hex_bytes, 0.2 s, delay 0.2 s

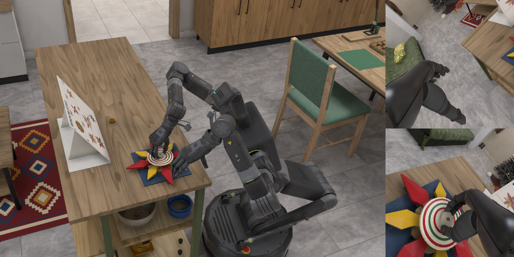R -87 1257 1339, 0 100 0, -73 0 -68, 27, tips 15 24 124, 23 66 125, 7 67 126, -10 43 55, -22 42 50. L 43 1020 1020, 0 100 0, 98 0 21, 96, tips 15 12 123, 21 -106 124, 4 -106 125, -13 -107 122, -28 -104 102. Base. Camera 2103, 3 63 77, 100 -5 0

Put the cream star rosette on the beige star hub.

80180181D800800800DC97F871C84E81586682C809881834800800800800800800800800800800800800000800800800800800800800800800800800800800800800800800800
